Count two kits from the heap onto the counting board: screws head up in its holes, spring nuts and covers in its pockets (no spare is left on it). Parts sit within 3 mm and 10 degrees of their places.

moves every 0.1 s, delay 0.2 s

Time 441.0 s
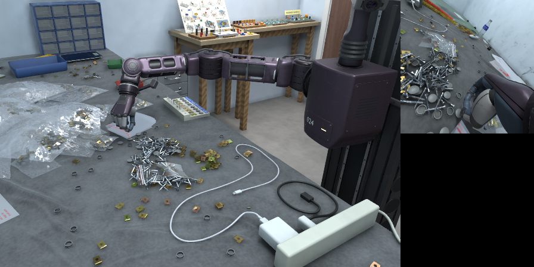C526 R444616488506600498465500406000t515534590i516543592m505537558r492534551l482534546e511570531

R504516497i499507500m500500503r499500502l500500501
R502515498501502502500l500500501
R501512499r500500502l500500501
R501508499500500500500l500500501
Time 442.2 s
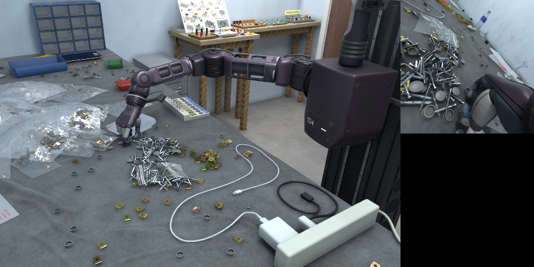C526 R445625488500600500458500409004t515528590i515553591m505537562r492533556l482533550e513573536

R498498505
R500494502
R500489498500500498500t500498501
R500484496499500497500
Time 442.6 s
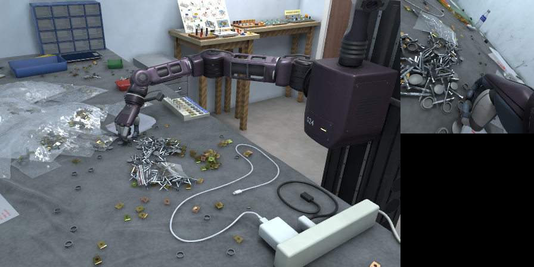C526 R444624490500600500458500409005t514527590i515553591m505537562r492533556l482533550e513573536

R500484494498500496500t501500500
R501488495498500496500t500501500
R501493496498500497500
hold
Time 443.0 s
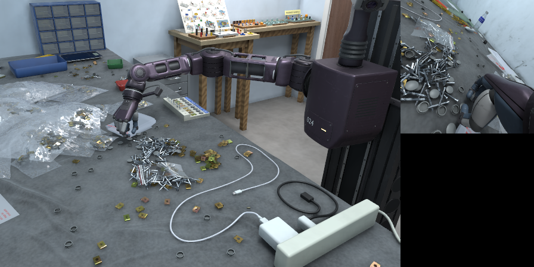C526 R444619489504600498458500409006t515526591i515553591m505537562r492533556l482533550e512572533

hold
hold
R507500497501495500500
R512501495501490500500
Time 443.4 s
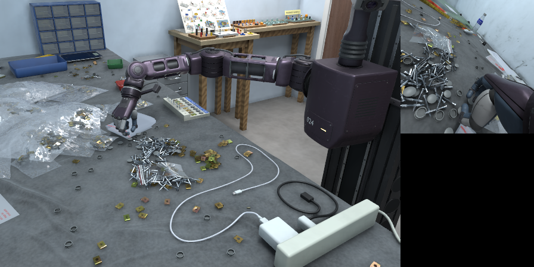C526 R444618488506600497458499409006t514526591i515553591m505537562r492533556l482533550e511572532

R513506494501488500500
R511512496500488500500
R507514497500491500500
R504512498
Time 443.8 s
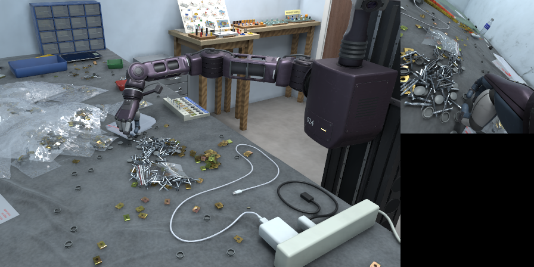C526 R448621487507600498473500404006t514527591i515553591m505537562r492533556l482533550e511573532

R502508499
R501506499
R501504500
R501504500
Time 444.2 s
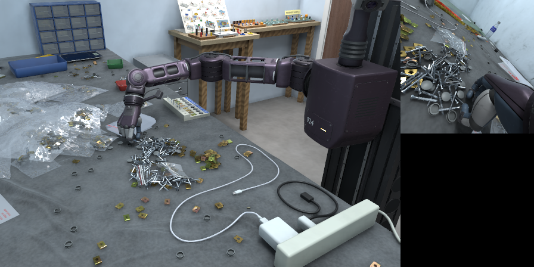C526 R448625486507600499475500403006t514527591i515553591m505537562r492533556l482533550e511575531

R501502500e499497497
Re499497497
R499500500
R498500501
